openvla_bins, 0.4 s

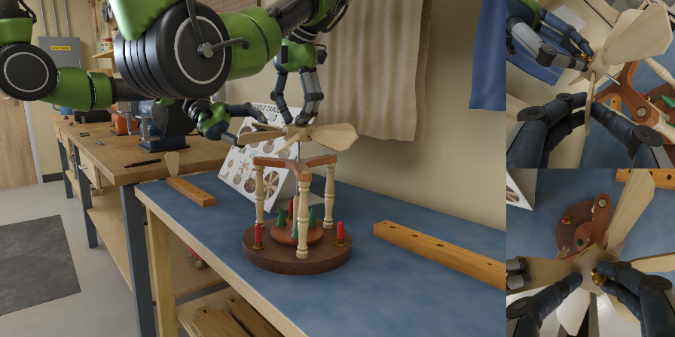R 83 -101 728, 4 97 24, 70 15 -70, 17, tips 0 -18 145, 12 15 146, -12 17 146. L 17 -85 801, 89 20 -41, -30 94 -18, 0, tips 0 7 145, 12 -9 146, -12 -8 146. Base. Camera 361, -3 -97 -24

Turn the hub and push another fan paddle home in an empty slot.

128 128 128 128 128 128 44 128 113 134 128 140 131 128 141 132 128 128 128 128 128 128 7 128 142 134 128 115 133 128 114 134 128 128 128
